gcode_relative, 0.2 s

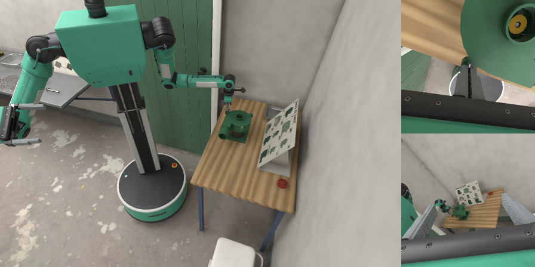R 480 -227 646, 9 99 -11, 91 -13 -40, 110. L 45 610 169, 0 0 -100, 92 -39 0, 2. Base. Camera 1147 155 1151, -68 16 -72, 26 97 -2

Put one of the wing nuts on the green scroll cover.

T2 G91 G1 X0.2 Y0.9 Z-0.6 A0.0 B0.1 C-2.0 S0.0
